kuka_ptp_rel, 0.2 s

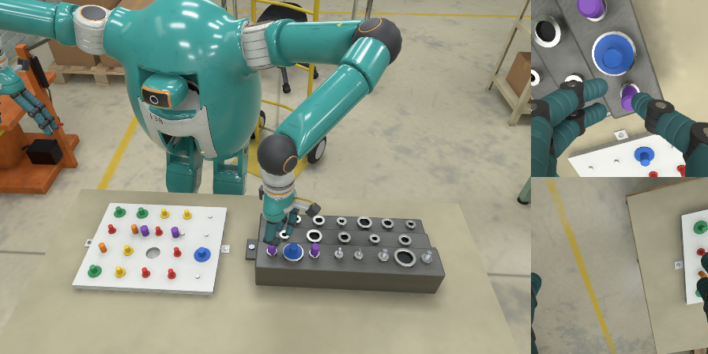R joints 95 93 -61 127 113 -95 -32, 340 -285 276, 0 0 -100, 0 100 0, 126, tips 0 -75 146, 12 74 147, -12 74 147. L joints 115 85 -114 106 -74 71 21, 430 364 151, -5 4 -100, 96 -26 -6, 19, tips 0 18 145, 12 -18 147, -12 -18 147. Torso joints 470. Base. Camera 960 457 830, -71 -17 -69, -23 97 0

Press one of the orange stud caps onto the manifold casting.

R: PTP_REL {A1 0.03, A2 -0.05, A3 0.00, A4 0.03, A5 0.01, A6 -0.02, A7 0.09}
L: PTP_REL {A1 -0.21, A2 -5.91, A3 2.05, A4 1.02, A5 0.39, A6 -0.45, A7 6.93}
L: GRIP(19.3)
